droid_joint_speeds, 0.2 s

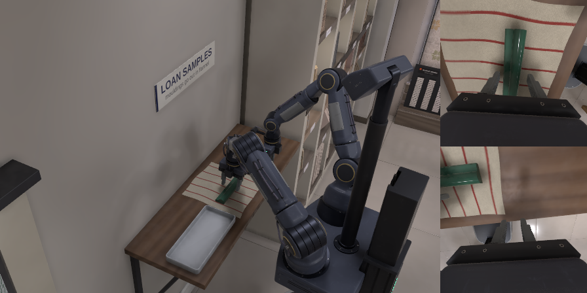R joints 6 30 -3 109 -28 42 9, 432 -272 85, -1 0 -100, 7 -100 0, 30. L joints -29 69 6 69 -32 54 -33, 522 -100 41, 7 0 -100, -99 -8 -7, 60. Torso joints 521. Base. Camera -262 1201 1373, 44 -67 -60, -83 -56 2

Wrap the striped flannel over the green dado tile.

[-0.14, 0.11, -0.02, 0.05, -0.04, -0.10, 0.19, 0.73, -0.15, -0.41, -0.21, 0.54, 0.21, -0.13, 0.93, 0.73, -0.001, 0.000, 0.000, 0.00]
